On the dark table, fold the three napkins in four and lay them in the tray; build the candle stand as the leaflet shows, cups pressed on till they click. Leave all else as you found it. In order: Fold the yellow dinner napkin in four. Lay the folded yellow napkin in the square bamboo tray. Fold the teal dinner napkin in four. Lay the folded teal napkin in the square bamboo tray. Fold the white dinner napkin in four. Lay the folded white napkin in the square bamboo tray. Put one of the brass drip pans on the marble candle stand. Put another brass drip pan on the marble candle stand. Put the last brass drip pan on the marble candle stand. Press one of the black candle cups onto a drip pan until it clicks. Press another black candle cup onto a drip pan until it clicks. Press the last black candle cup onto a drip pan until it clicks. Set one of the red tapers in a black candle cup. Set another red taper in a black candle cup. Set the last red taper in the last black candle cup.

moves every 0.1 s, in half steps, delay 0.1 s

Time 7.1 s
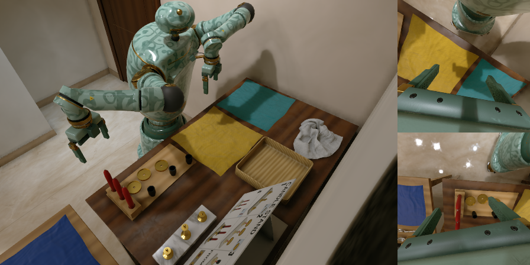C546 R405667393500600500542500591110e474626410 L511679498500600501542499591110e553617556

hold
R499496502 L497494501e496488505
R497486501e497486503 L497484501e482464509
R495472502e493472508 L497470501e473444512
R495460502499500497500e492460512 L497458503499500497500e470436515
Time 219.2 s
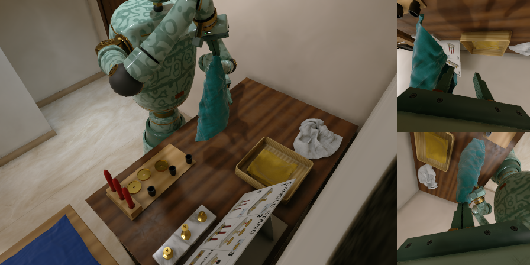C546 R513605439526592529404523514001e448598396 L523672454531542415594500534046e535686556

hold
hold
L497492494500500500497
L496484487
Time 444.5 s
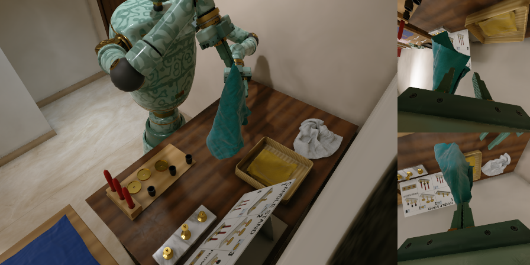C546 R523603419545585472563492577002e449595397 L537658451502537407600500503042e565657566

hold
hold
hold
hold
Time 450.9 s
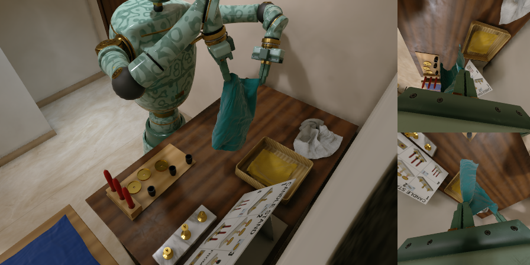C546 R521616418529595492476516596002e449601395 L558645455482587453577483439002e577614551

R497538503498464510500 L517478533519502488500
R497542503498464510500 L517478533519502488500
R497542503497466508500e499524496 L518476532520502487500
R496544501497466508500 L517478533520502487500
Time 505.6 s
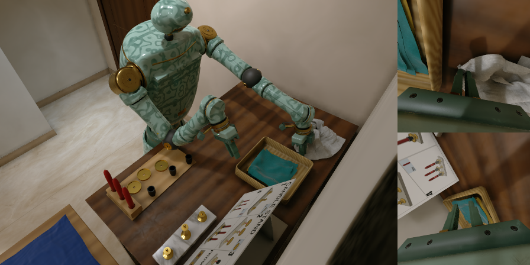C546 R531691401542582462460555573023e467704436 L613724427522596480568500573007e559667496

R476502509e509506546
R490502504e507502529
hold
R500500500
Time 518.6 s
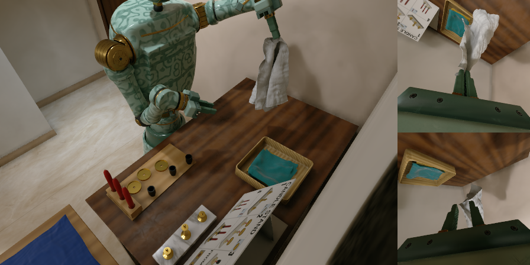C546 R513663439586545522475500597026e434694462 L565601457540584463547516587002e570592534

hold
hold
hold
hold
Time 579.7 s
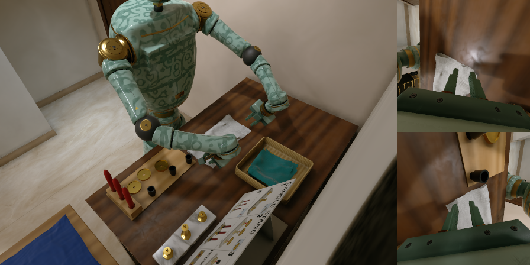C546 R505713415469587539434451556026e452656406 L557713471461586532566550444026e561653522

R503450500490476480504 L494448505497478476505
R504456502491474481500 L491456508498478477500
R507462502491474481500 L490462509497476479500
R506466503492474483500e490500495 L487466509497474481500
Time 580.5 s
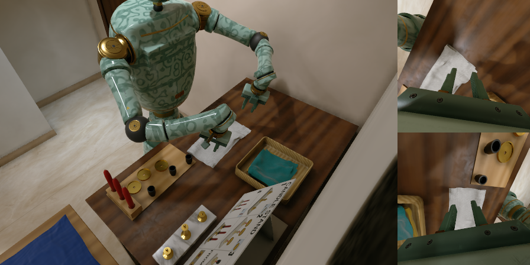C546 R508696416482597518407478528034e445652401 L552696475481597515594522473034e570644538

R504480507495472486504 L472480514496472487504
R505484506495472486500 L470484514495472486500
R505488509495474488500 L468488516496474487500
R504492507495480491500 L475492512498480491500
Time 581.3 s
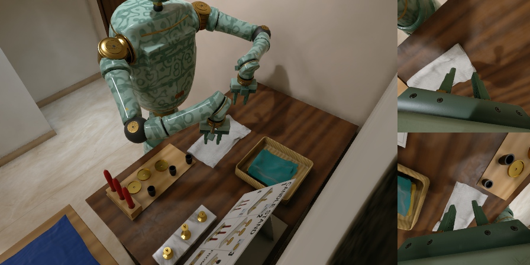C546 R510691419492599508400492499038e444653401 L543691480492600507600507501038e573639544

hold
R504500507499496499500 L487500498501494499500
R512500513499488499500 L475502493500488497500e496506484
R523504522500478497500 L455504487499478496500e494510476
R532506533500470494500e532506520 L441508483496470496500
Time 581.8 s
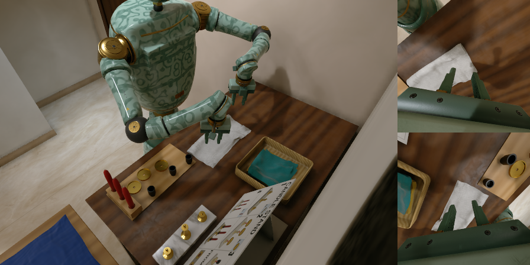C546 R511691420492599507400492495038e446654402 L540691479493600507600507505038e573639542

R535512536499466493500 L436512480497466494500
R535516536497464494500 L436518477497464494500
R535522536497462494500 L439524477497464494500
R534524534499462493500 L444526478496464496500
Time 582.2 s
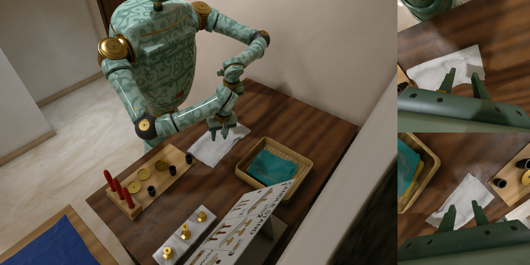C546 R518694427494600505404496471038e453656407 L527694475496600503595503530038e570641533

R531528534499464493500 L450530475496464496500
R530532533499466493500 L456534475497464494500
R528542531499468496500 L460542474497466497500
R525552531500472497500 L466550474499472499500e469542472
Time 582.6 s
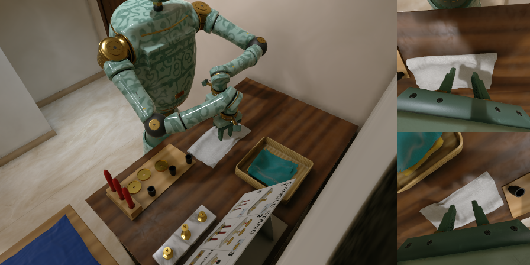C546 R526700434497600503416499446038e458663417 L516701469499600501584500554038e565644523

R524566529500476497500 L470562476499474499500
R520574525500478497500 L473570479499476499500
R515560519500484497500 L481558485499484501500
R509538513500490497500 L489536491499490501500
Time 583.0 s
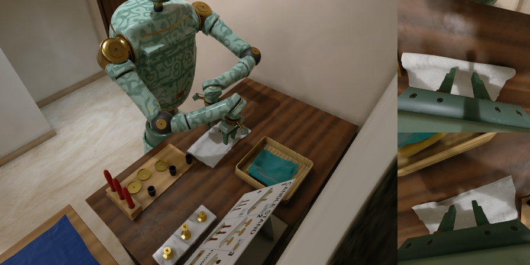C546 R531714440497600503429500430038e461670427 L509714464500600501571499570038e558653517

R504520507 L496516496
L497506500
hold
hold
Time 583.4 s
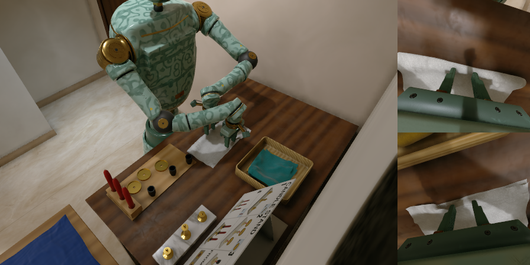C546 R532720442498600503432501427038e462671430 L508720463500600500568500574038e555656517

R503508497500492500500 L500508500
R506518495500486500500 L500518500
R506520495500490500500 L500520503
R503518497 L500516503
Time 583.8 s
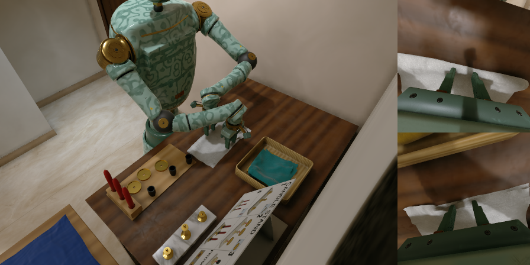C546 R533722441498600503436501423038e462671430 L508722463500600500568500574038e555658517

R500514500 L499514501
R499510501 L500512500
R499506501500500500497
R499506501500500500509 L500502500
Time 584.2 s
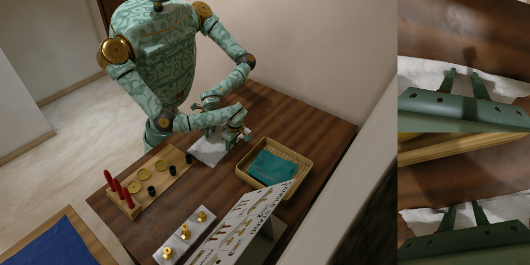C546 R534724441498600502437500422038e463671431 L508725463500600500568500573038e554660518

hold
R497504500503500500496 L500502500500500500495
hold
R500506500
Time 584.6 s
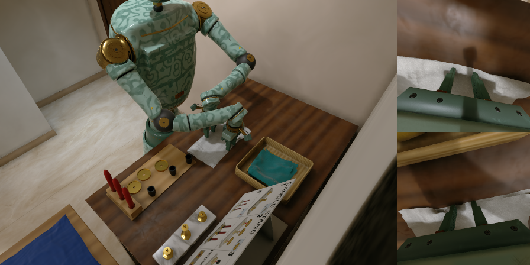C546 R533724441498600502437500422033e463671431 L508725463500600500568500573033e554660518

R500506500500500500500
R499504501500500500496 L501502501501498499496
hold
L499502501500500500500
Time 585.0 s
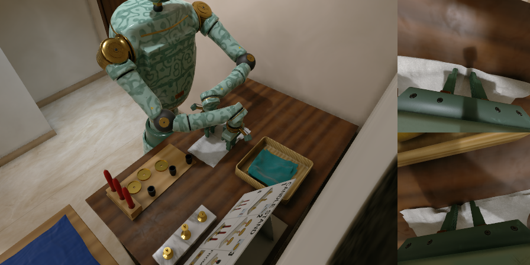C546 R534724441497600502437500422029e463671431 L508725463500600500568500574029e554660518

hold
R499504501501500499495 L501502501500500500496
hold
hold
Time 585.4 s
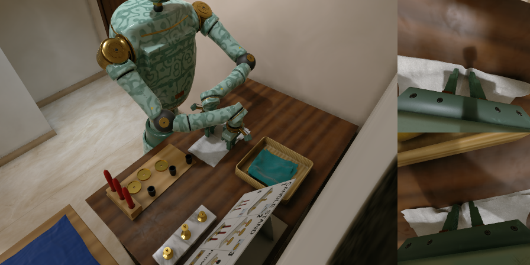C546 R534724441498600502437500422024e463672431 L508725463500600500568500574025e554660518

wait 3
R500506500501500501496 L500502500501500499495
hold
hold
R499504501
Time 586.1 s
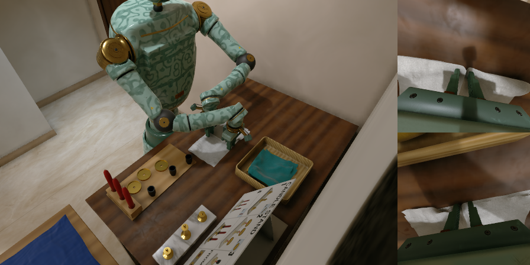C546 R534724441497600503437500422020e463671431 L508725463500600500567500574020e554660518

R499504501500500500495 L500502503500500500496
hold
hold
L500502500
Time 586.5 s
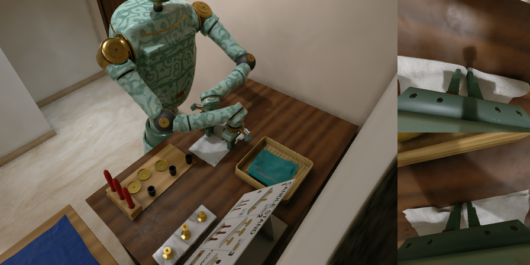C546 R534724441497600502438500422016e463671431 L508725463500600500567500574016e554660518

R499504501501502499496 L500502500500500500495
hold
R499504501500500500500
hold
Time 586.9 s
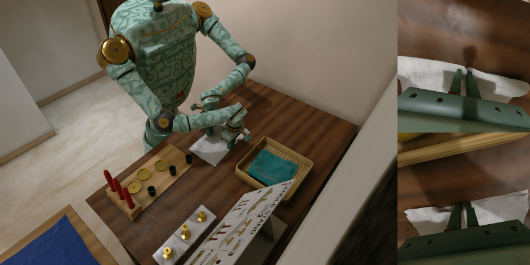C546 R534724441498600503437501422012e462672431 L508725463500600500567500574012e554660518

R499504501501500501496 L500502503501500501497
hold
R497504500500500500500
L500502500
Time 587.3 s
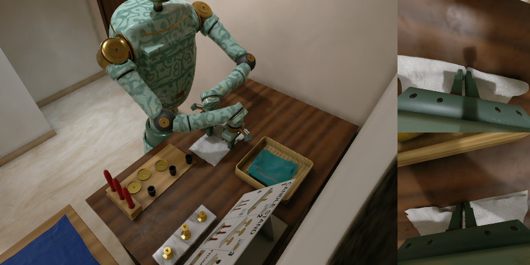C546 R534724441498600503437501422007e463671431 L508725463500600500567500574008e554660518

R497504500500500500495 L500502500501500499495
hold
L499502501500500500500
hold
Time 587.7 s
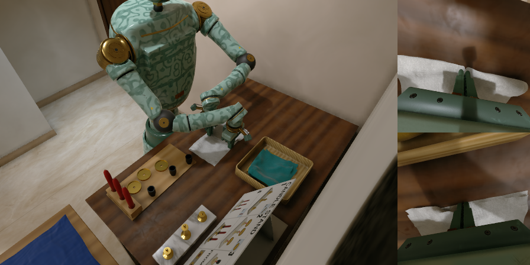C546 R534724441498600502437501422003e462672431 L508725463500600500567500574002e554660518

hold
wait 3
R499498499500502500500 L499494501500502500500
R499490499500504500500 L499484501
R500476500499504499500 L500474500
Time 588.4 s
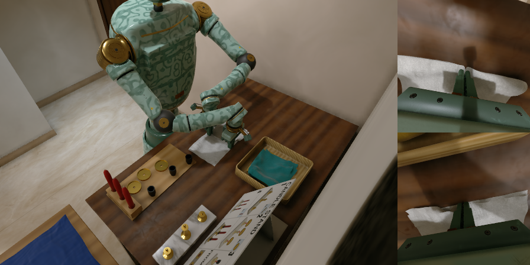C546 R533724441498600503437501423003e462672431 L508724463500600500568500573002e554659518

R500464500499504499500 L500466500
R499462499499504499500e500496497 L499462501
R499462499 L500460500
R499460501499504499500 L499460499
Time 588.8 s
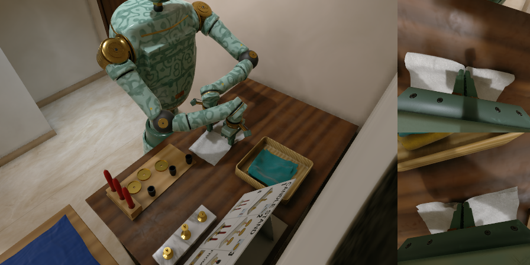C546 R533717441499600502434501424003e462671430 L508717463500600500568500573002e556655517

R500460500 L499460499
R500462500497504500500 L497462500
R500464500 L499466501
R499472501500504500500 L499474501e504488496
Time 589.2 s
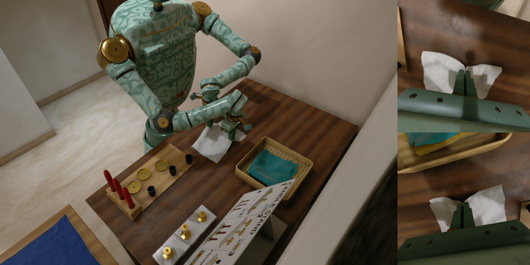C546 R533708441500600500432500426003e463669428 L508708463500600500568500573002e558650515

R499484501 L500482500
R500492500499502499500
hold
L499500501
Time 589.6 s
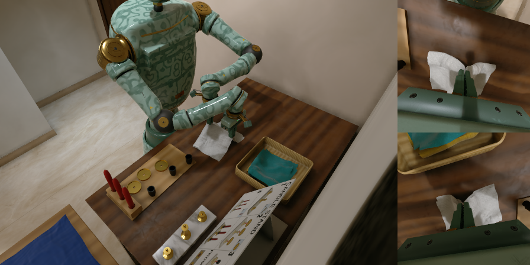C546 R533705441501600500431500427003e464667426 L508705463500600500568500573002e559647514

hold
hold
R500490500 L499490501
R500478500 L499478501500502500500
R500460500500502500500 L501460501500504500500
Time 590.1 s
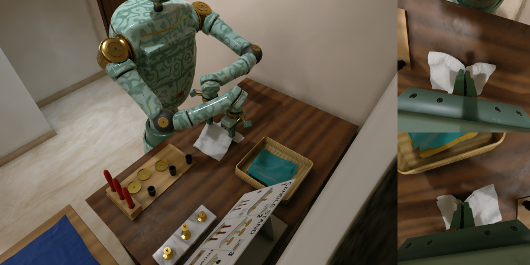C546 R533705441501600500431500428003e464667426 L508705463500600500568500573002e559647514

R499446499500506500500 L504446502500504500500
R499438499500508500500e510448461 L504438502501508501500
R499434496501510501500 L506436503501512501500
R498432491503516500500 L510434505500516500500e511460501
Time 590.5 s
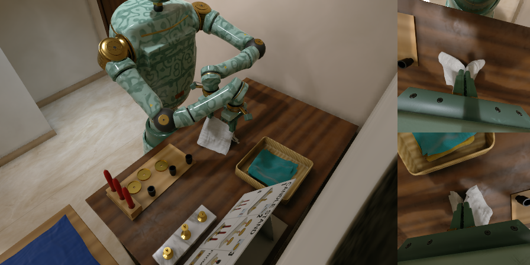C546 R533694441501600499428500430003e466659420 L509694463500600500571500570002e561639513

R498434489501520499500 L513436505501520499500
R499440484503526497500 L521442502504526496500
R501448477506532495500 L528448498506530495500
R501456475508532490500 L534456496506532492500
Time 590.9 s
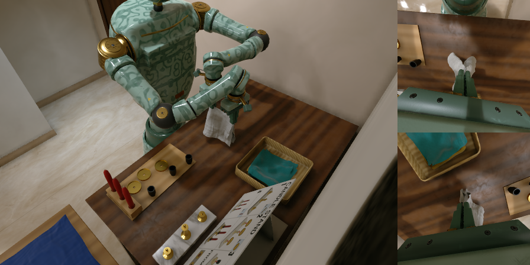C546 R533681438502600500419502442003e467648413 L512681464501600501581498559002e564629513

R504462475506532489500 L537462493506534489500
R503468476505532490500 L536468492505532487500
R503470476503534489500e485496484 L537470490505532487500e500482497
R503474476503534489500 L539474489505532487500
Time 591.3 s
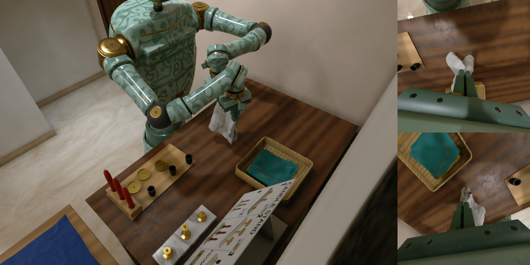C546 R533672432510599504408511463003e464643408 L520672462509600504592490537002e565621513

R505478476503532489500 L542476486505532487500
R505478476502532487500 L542478484502532487500
R505480479502534487500 L542480484501534486500
R505482479501534489500 L542482484501534486500
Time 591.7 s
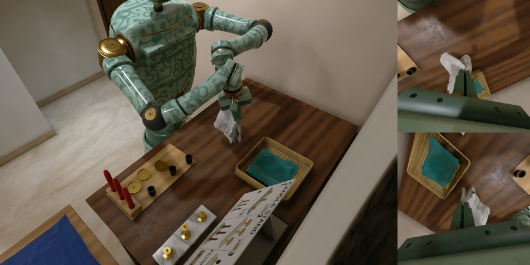C546 R535667427520598503403520488003e460643405 L529667459519598503597481513002e565619513

R505482479498532489500 L543482482501532489500e503514506
R507484480498532489500 L545484478501532489500
R507484480498532489500 L546486477499532487500
R509486481498534489500 L545486475496532487500
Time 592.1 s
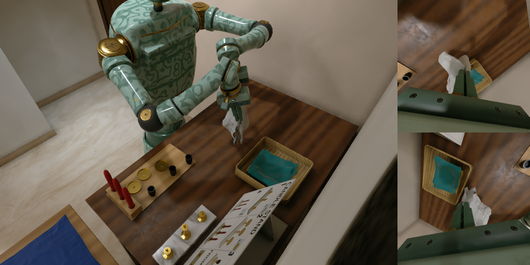C546 R536663423529596496405529512003e458641403 L538663454528596498595472488002e566621514

R511486479498534489500e500500500 L548488472495534488500e505520512
R512488478496532490500 L551490470496532487500
R515492478495532488500 L551492464494532487500
R520494474494532487500 L553494460492532485500
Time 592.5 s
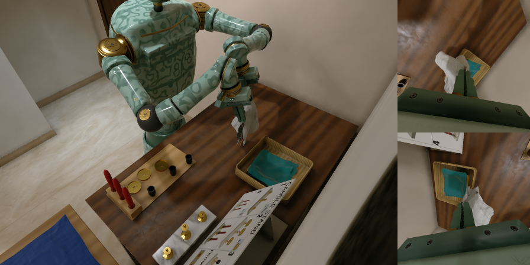C546 R538661418535593487414537534003e458641402 L549661448534593488587464467002e566626516

R525498471492530485500 L557498456492530485500
R533498468491528487500 L559500455492528485500
R534500466489526488500 L560502453491524487500
R536500465491522490500 L557500453491522487500
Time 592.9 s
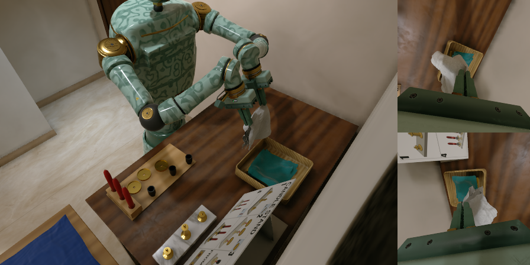C546 R544660412540588474428548550003e460641404 L561660438538589474573454450002e564637516

R534500466491518490500 L552500456491518487500
R524500473492512491500 L538500468492512491500e492516497
R515500484495508494500 L522498480495506494500
R506498492 L510498491496502496500
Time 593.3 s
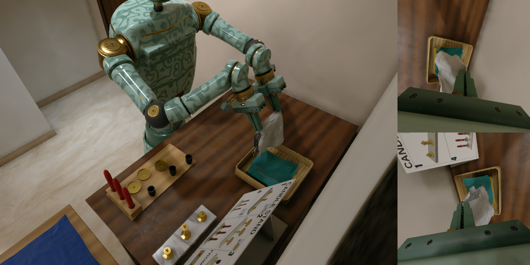C546 R551660405542583463439556556003e463641406 L572660429541584464563446444002e561642515

R500498497 L503498497
hold
L499500501500500500500
hold
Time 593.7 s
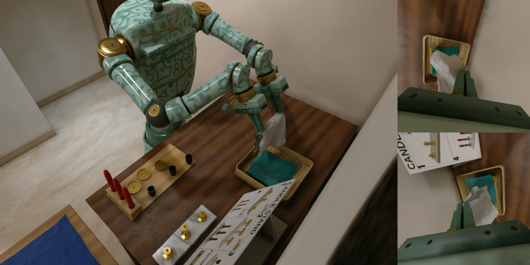C546 R553660404542582462440557556003e464641407 L573660428542583462561444444002e561643514

hold
hold
hold
hold
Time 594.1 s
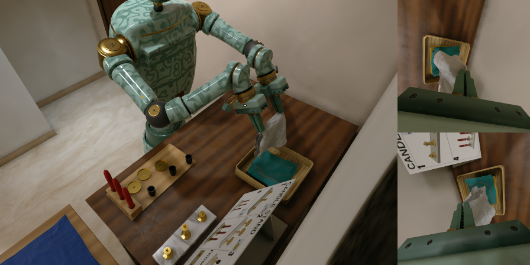C546 R553660404542582462440557556003e464641407 L573660428541583462561444444002e561643514

hold
hold
hold
hold
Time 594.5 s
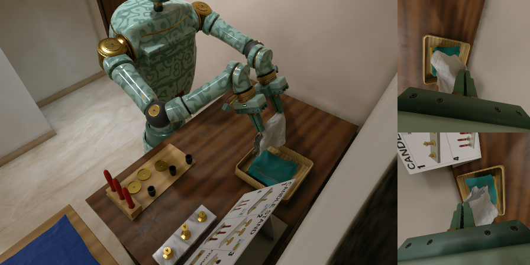C546 R553660404542582462440557556003e464641407 L573660428541583462561444444002e561643514

hold
hold
hold
hold
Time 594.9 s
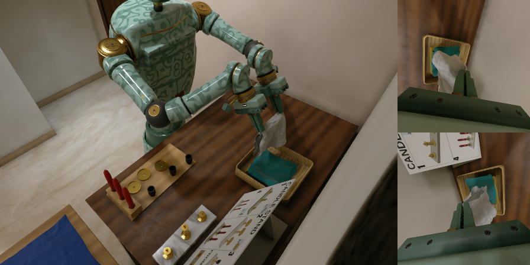C546 R553660404542582462440557556003e464641407 L573660428541583462561444444002e561643514

hold
R502500496497500500500 L504498496499498499500
R509500489494500497500 L510500491496498496500
R518502481493500493500 L519502482492500491500
